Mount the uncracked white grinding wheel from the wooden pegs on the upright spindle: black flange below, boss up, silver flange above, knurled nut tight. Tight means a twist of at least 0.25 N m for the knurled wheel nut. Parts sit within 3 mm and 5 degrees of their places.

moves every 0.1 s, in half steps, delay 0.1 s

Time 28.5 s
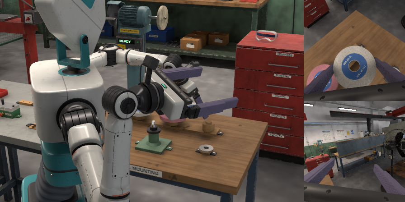C522 R543592497583507555552528419128e478661453 L546688683540589523550500414125e453630704

L414480454499484503500
L414488454501484502500
L414496454500484500500
L413500453498484501500
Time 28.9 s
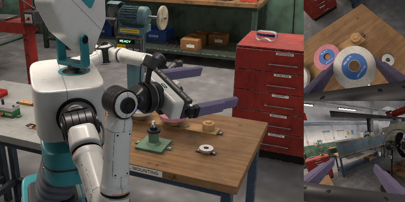C522 R542592497583507555552528419128e478661453 L527685673537588528560500420125e448629707

L413500453499484503500e498492504
L417500455501484502500
L423502458500486500500
L443512468498488501500
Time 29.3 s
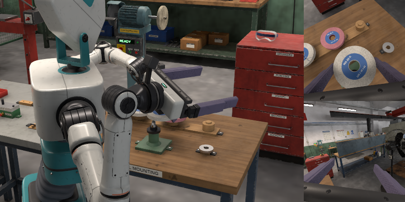C522 R542592497583507555551528419128e478661453 L509686663534588532569500428125e448629707

L466518480499490503500
L483514491
hold
hold
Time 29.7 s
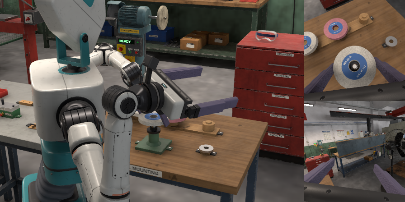C522 R542592497583507555551528419128e478661453 L504688661531589533572500431125e450630706

hold
L500512500495500503500
L500526500491500508500
L498530501490498510500
L500526500492496507500
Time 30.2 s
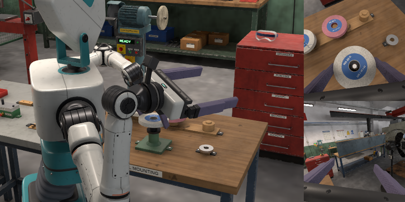C522 R542592497583507555552528419128e478661453 L504692661528592529572500431125e448632706

L500516500498488504500
L498506501501478502500
L497500499503474501500
L497500499503474501500
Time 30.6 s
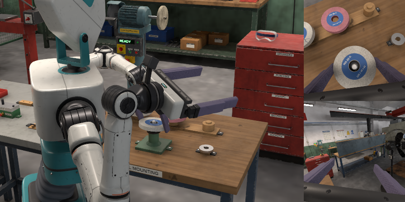C522 R542592497583507555551528419128e478661453 L504696661521593530580501440125e452634705

L497502499503474501500e525500488
L497502499503474501500e525488488
L498502501503478501500
L500500500501484502500e517486490
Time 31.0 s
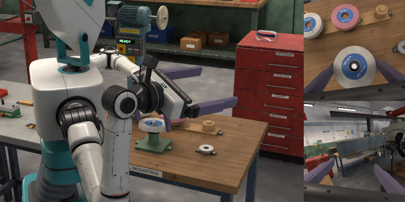C522 R542592497583507555551528419128e478661454 L504697661514592536590503457125e457633702

L499498498500492500500
hold
hold
L500498500
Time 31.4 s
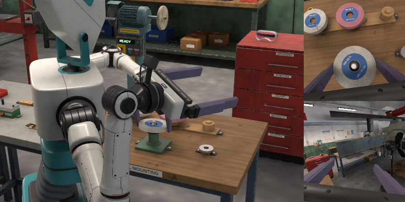C522 R542592497583507555551528419128e478661454 L504697661512592537593503462125e458632702

L500500500
L500502500507500496500
L500506500511498491500e516494491
L500508500508500491500e509490495
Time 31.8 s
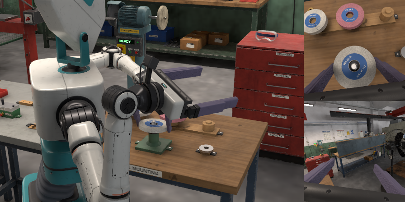C522 R542592497583507555551528419128e478661454 L504698661514591540593502463125e460631701

L500510500504500495510e507486496
Le505490497
L500502500500500500500
hold
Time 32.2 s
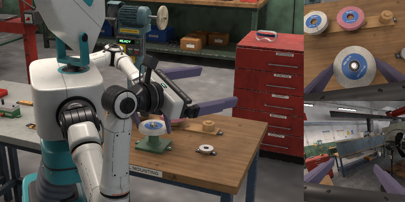C522 R542592497583507555551528419128e478661453 L504699661517589543593500463125e460630700

hold
hold
hold
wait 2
L500478500
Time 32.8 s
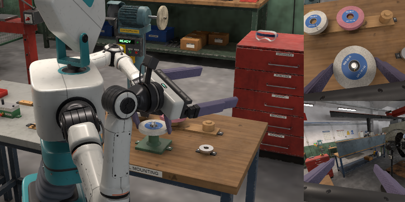C522 R542592497583507555552528419128e478661453 L504699661517589542593500463128e460630700

L500456500e498466501
L502446499500504500500e497452499
L502448499500512500493e489446501
L503452498500522500500
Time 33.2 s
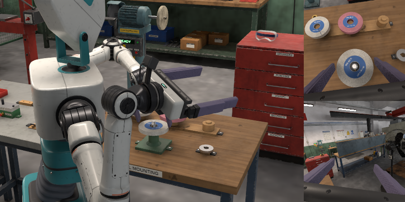C522 R542592497583507555551528419128e478662454 L504689661519589542591500459128e459621701

L508456498502530499487
L518468495502534499500
L530478492502536499494
L538490490502536499500
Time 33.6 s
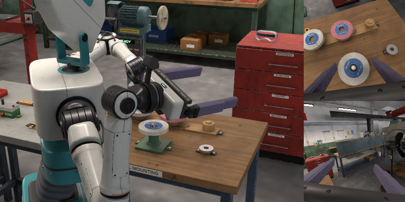C522 R542592497583507555552528419128e478661454 L508681660529588536578500437109e455617703

L544496489502536499495
L548500487500536500500
L549502486499536498494
L549502486501536497500
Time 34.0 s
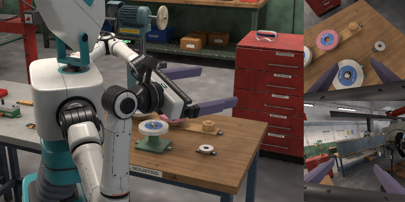C522 R542592497583507555551528419128e478661454 L518681657539588527558500418098e454618703

L549502486501536497494e497502502
L549504486499536498500e495500503
L548504487501536497494
L545508486501536497500
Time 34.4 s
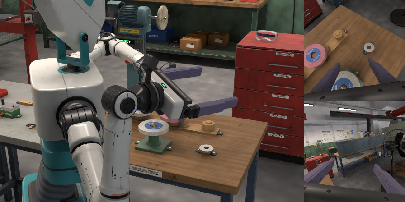C522 R542591497583507555551528419128e478661454 L529682654546588516533500406086e454618703

L544510484499536498495
L542510485499536498500
L540512486501536497494
L540516486501536497500
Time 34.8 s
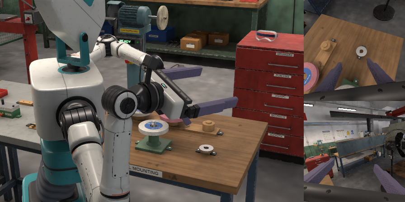C522 R542592497583507555551528419128e478661454 L538684651549587503506500400075e454621703

L538518485499536498500
L536520486499536498500
L534522487499536498500
L532526487499536498500e512508493
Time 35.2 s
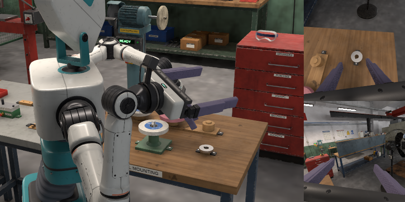C522 R542592497583507555551528419128e478661454 L547689648548587489478500402075e456624703

L532526487501538497500
L530528488501538497500
L525532488499536498500
L525536491499534498500
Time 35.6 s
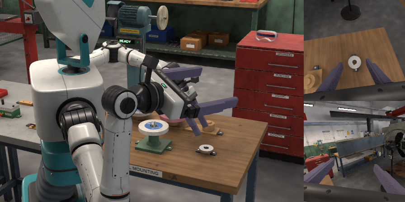C522 R542591497583507555551528419128e478661453 L553695645544586475452500412075e460628701

L524534489499532498500
L517526493499526498500
L510518494499518498500
L505510497501510497500
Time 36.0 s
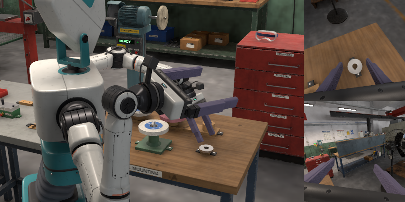C522 R542592497583507555551528419128e478661453 L557701643539586466435499424075e463633698

hold
L500500500500500500500
hold
hold
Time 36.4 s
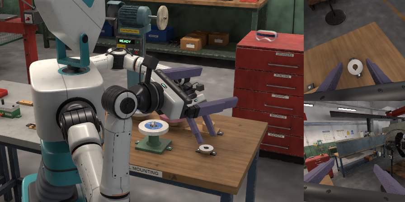C522 R542592497583507555551528419128e478661453 L557702643539585466434500425075e464633698

L500514500
L500528500501500502496
L500534500
L501534502500500500494
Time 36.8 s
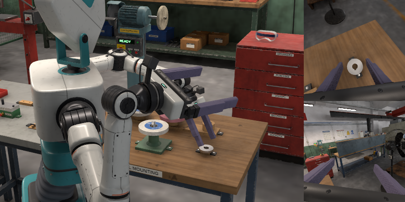C522 R542592497583507555551528419128e478661453 L557707643538586466434500425074e464635697

L501532502
L500526500
L500516500
hold
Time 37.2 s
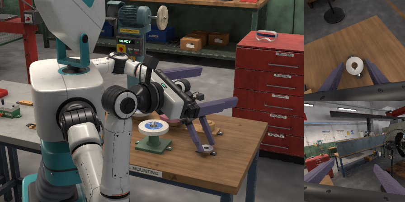C522 R542592497583507555551528419128e478661453 L557712643538586466434500425069e465638697

L500500500
L500500500500500500478
hold
hold
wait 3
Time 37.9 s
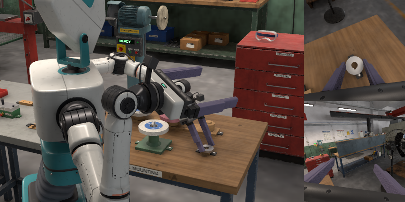C522 R542592497583507555552528419128e478661453 L557713643538586466434500425056e465638697

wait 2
L497482502500496500500
L494466501500490500500
L489458504500480500500
L482460508500470500500e479466516
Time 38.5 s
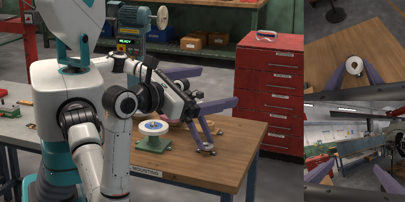C522 R542592497583507555552528419128e478661453 L556708643540586468439500421056e463634698

L480458509500464500500e478462517
L480458509500464500500
L477460508500464500500
L477458508498464501500
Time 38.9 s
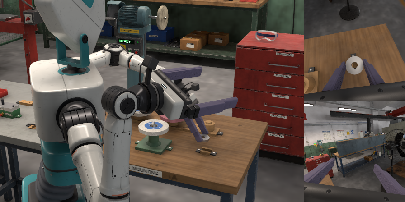C522 R542592497583507555551528419128e478661453 L552699646548586481462501408056e459628701

L475462509498464501500
L475464512500464500500
L472468511500464500500
L469470511500464500500
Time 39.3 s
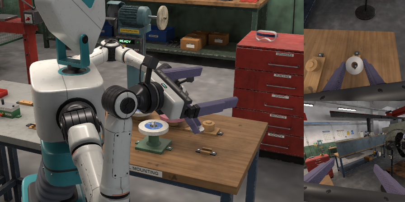C522 R542592497583507555552528419128e478661453 L546691648551586494489500401056e456624702

L467474512500464500500
L466478513498464501500
L463482512499464503500
L461484513501462502500
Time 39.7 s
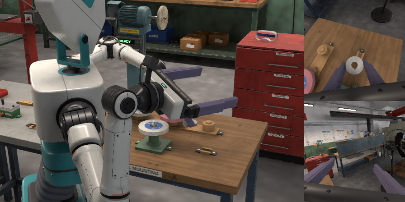C522 R542592497583507555552528419128e478661453 L539685651551586508516500401056e456621702

L460488511500464500500
L458492510500464500500e507486496
L455494514500464500500
L455496514500464500500
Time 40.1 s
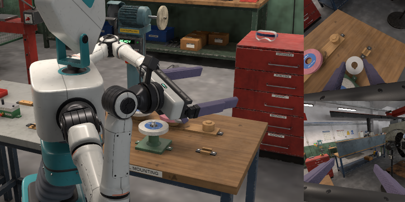C522 R542591497583507555552528419128e478661453 L530683653547586522543500410056e457619701

L452498513501464502500
L451498512501464502500
L450500513500464500500
L450502513500464500500
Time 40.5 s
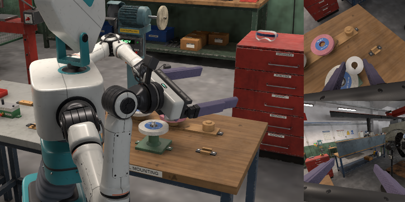C522 R542592497583507555551528419128e478661453 L519682656539586534566500425056e459619700

L451500512500462500500
L453502511499462503500e511484491
L458504510501466502500e511468487
L464506509500468500500e507468489
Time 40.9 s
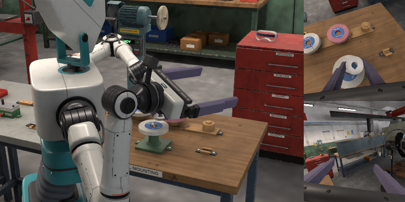C522 R542591497583507555551528419128e478661454 L508683659528586543585500447056e461615698

L473510506500474500500e508482491
L486514503500482500500e509494492
L494510501500490500500e508496493
hold
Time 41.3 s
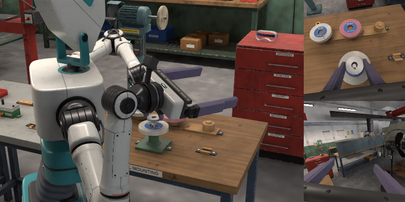C522 R542592497583507555551528419128e478661454 L504685660520586548593500462056e463613697

hold
hold
L500512500500504500500
L500526500500506500500
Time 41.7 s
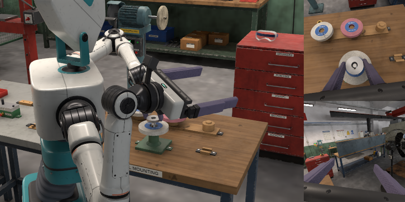C522 R542592497583507555551528419128e478661454 L503686660520586548593499462056e463613697

L500526500500506500500
L500518500
L500514500
L500512500
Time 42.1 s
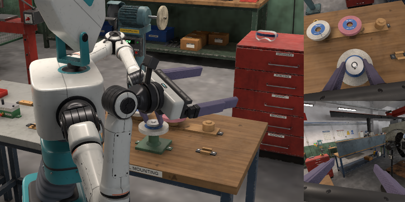C522 R542592497583507555551528419128e478661454 L503691660521586547591500459056e463616697

hold
L500502500
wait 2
L500502500500500500514
hold
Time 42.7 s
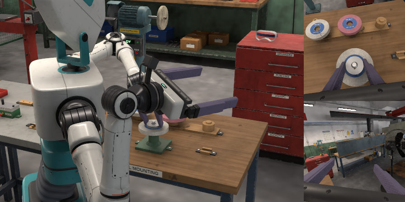C522 R542592497583507555551528419128e478661454 L503692660521586547591500459056e464616697

hold
hold
L498490501498500501500
L498468501
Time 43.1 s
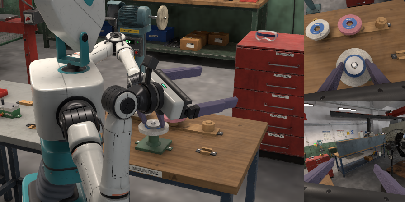C522 R542592497583507555551528419128e478661454 L503692660521586547591500459070e463616697

L497450511494500501497
L493446532490500503500
L490460559487500505495
L486484581488500507500
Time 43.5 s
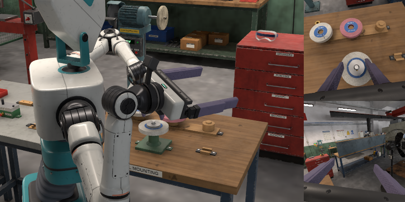C522 R542592497583507555552528419128e478661454 L502682665519589542591499459065e451613704

L483500592490498506500
L483504595489498504500
L483504595489500504496e403520520
L484504597491500505500
